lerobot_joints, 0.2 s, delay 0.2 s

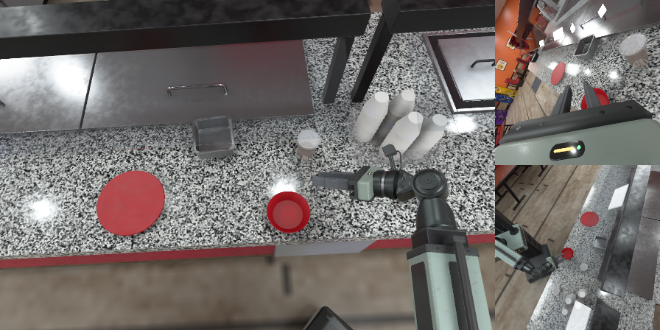R joints -37 15 60 -78 -43, 395 526 222, -33 81 -49, 83 1 -56, 28. Torso joints 677. Camera 39 416 1015, 29 32 -90, 68 -74 -4
{"j1.pos": -36.6, "j2.pos": 15.5, "j3.pos": 60.2, "j4.pos": -77.5, "j5.pos": -43.4, "grip.pos": 26, "t1.pos": 676.6}

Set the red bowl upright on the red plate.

{"j1.pos": -36.4, "j2.pos": 15.0, "j3.pos": 61.0, "j4.pos": -77.6, "j5.pos": -43.7, "grip.pos": 26, "t1.pos": 628.9}
